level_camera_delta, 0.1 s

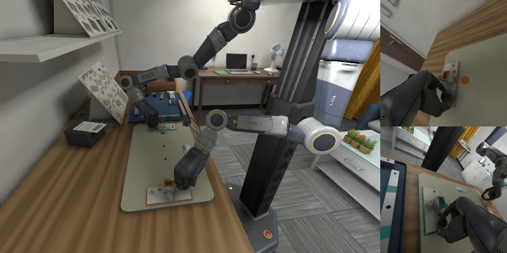R -176 463 785, 1 100 0, 90 -1 -43, 9, tips 16 31 124, 16 64 125, 7 45 63, -10 43 56, -22 42 51. L 7 461 401, 0 100 -2, 69 2 73, 9, tips 16 -30 124, 15 -63 125, 7 -45 63, -10 -43 56, -22 -42 51. Base. Camera 1298, 3 51 86, 100 -5 0

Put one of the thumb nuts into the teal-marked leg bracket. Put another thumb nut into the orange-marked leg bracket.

R500502500500500500491t502515495i502486495m500500500r500499500l500500500 L500501500500500500491t500484495i502515495m500500500r500500500l501500500 B500500500
